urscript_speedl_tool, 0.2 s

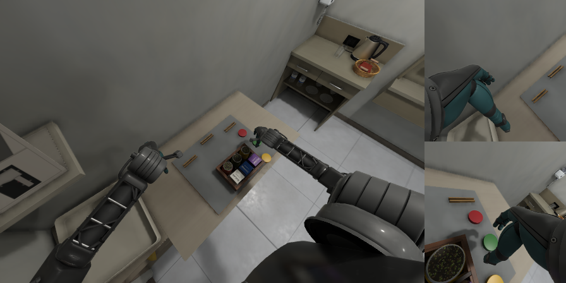R 268 813 452, 0 100 -1, 12 1 99, 71, tips 15 4 125, 24 89 125, 6 90 126, -10 41 65. L -210 570 228, 0 100 0, 55 0 -83, 96, tips 15 12 123, 21 -106 124, 4 -106 125, -13 -107 122. Base. Camera 927, 0 88 47, 100 0 0

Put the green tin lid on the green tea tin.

speedl(in_tool([-0.088, 0.106, 0.142, -0.01, -0.02, -0.03]), a=5) # right
rq_move(66) # right
set_thumb([0.000, 0.000, 0.000]) # right
set_index([0.000, 0.000, 0.000]) # right
set_middle([0.000, 0.000, 0.000]) # right
set_ring([0.000, 0.000, 0.000]) # right
speedl(in_tool([0.000, 0.000, 0.000, 0.00, 0.00, 0.00]), a=5) # left
rq_move(0) # left
set_thumb([0.000, 0.000, 0.000]) # left
set_index([0.000, 0.000, 0.000]) # left
set_middle([0.000, 0.000, 0.000]) # left
set_ring([0.000, 0.000, 0.000]) # left
set_base([0.000, 0.000, 0.00])
